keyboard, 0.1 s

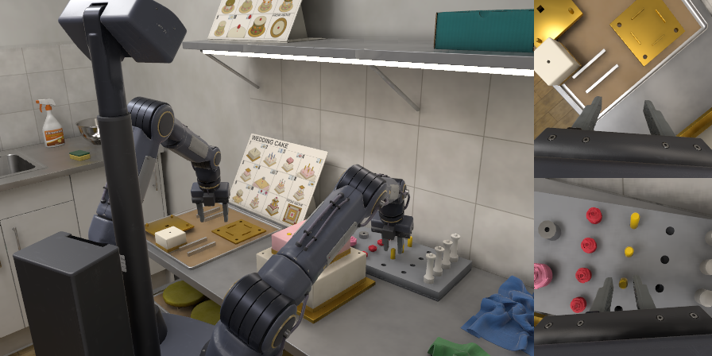R 355 682 1286, 16 94 30, 88 0 -48, 30. L -186 607 1380, 1 97 25, 100 0 -6, 64. Base. Camera 749, -1 33 94, 100 3 0

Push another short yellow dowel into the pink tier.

R> f2
